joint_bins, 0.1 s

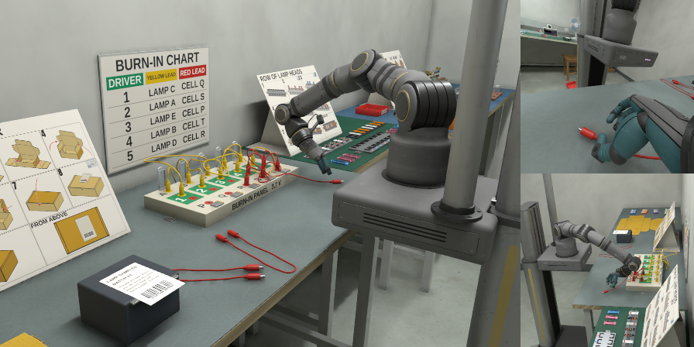R joints 47 76 37 62 -38 103 -125, 366 -214 34, -42 -33 -84, -62 78 0, 12, tips 14 22 90, 14 57 92, 5 37 62. Torso joints 582. Base. Camera -213 1069 499, 51 -80 -32, -84 -54 2

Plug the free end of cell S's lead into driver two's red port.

130 130 126 129 127 125 126 38 128 128 128 128 128 128 128 128 128 128 128 128 128
